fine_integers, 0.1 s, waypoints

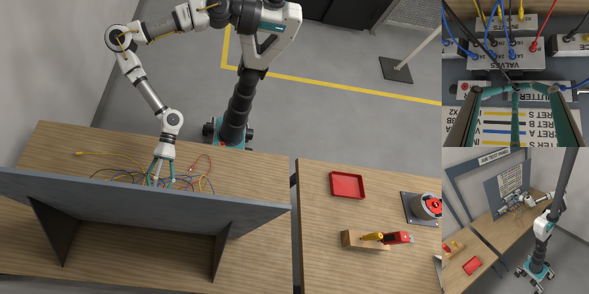R 690 -335 1053, 93 -6 -35, 23 86 46, 12, tips 0 -11 199, 12 6 198, -12 6 199. Base. Camera 907 -192 1964, -45 7 -89, -10 99 13
69017,-33532,105350,5546,18610,3034,1211,0,-1085,19946,1199,599,19811,-1173,584,19864,0,0,0

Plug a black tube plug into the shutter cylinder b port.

69070,-33463,105388,5230,18089,3221,0,0,-174,19656,307,-373,19390,-1191,616,19879,-4,19,-1
